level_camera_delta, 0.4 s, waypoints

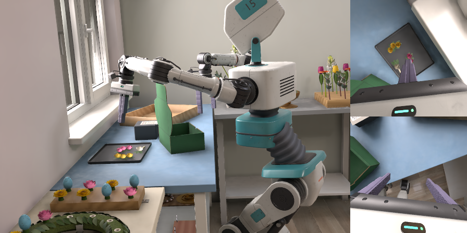R 139 422 2191, 0 100 0, 56 0 83, 128. L -266 389 1878, -19 98 -9, -83 -11 55, 0. Base. Camera 543, -1 20 98, 100 7 0

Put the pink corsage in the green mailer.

R500500500 L480587499495486490540 B500500500
